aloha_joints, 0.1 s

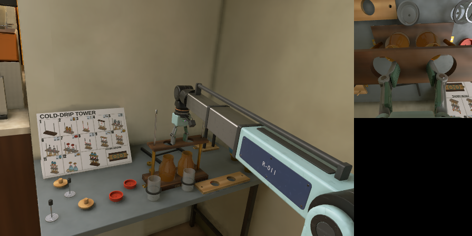R joints 9 92 165 165 0 -92 -9, 830 -124 962, 0 0 -100, 0 100 0, 52. Torso joints 674. Camera -78 466 1433, 81 -50 -32, -50 -86 9
[0.158, 1.604, 0.165, 0.165, 0.002, -1.605, -0.156, 0.55, 0.674]

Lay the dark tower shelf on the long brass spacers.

[0.158, 1.604, 0.165, 0.165, 0.002, -1.605, -0.156, 0.66, 0.674]
